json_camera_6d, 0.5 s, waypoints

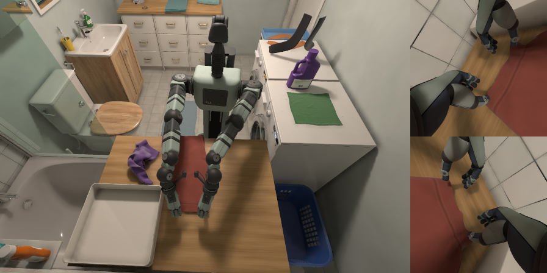R -136 333 927, -3 54 84, 31 81 -50, 39, tips 15 30 105, 17 83 106, 3 81 105, -11 79 102. L -7 335 921, 2 54 84, 37 -79 50, 39, tips 15 -30 105, 18 -83 105, 3 -81 105, -11 -79 102. Base. Camera 1821, 0 -58 -81
{"right": {"position": [-0.136, 0.333, 0.927], "rotation": [0.952, -0.245, 0.184, 0.306, 0.808, -0.504], "gripper": 0.039, "thumb": [0.015, 0.030, 0.105], "index": [0.017, 0.083, 0.106], "middle": [0.003, 0.081, 0.105], "ring": [-0.011, 0.079, 0.102]}, "left": {"position": [-0.007, 0.335, 0.921], "rotation": [-0.930, -0.298, 0.214, 0.367, -0.788, 0.495], "gripper": 0.039, "thumb": [0.015, -0.030, 0.105], "index": [0.018, -0.083, 0.105], "middle": [0.003, -0.081, 0.105], "ring": [-0.011, -0.079, 0.102]}, "base": [0.000, 0.000, 0.000]}

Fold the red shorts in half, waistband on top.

{"right": {"position": [-0.136, 0.343, 0.959], "rotation": [0.952, -0.245, 0.184, 0.306, 0.808, -0.504], "gripper": 0.039, "thumb": [0.015, 0.030, 0.105], "index": [0.018, 0.082, 0.105], "middle": [0.003, 0.081, 0.105], "ring": [-0.011, 0.079, 0.102]}, "left": {"position": [-0.008, 0.348, 0.954], "rotation": [-0.930, -0.298, 0.214, 0.367, -0.788, 0.495], "gripper": 0.039, "thumb": [0.015, -0.030, 0.105], "index": [0.018, -0.083, 0.105], "middle": [0.003, -0.081, 0.105], "ring": [-0.011, -0.079, 0.102]}, "base": [0.000, 0.000, 0.000]}
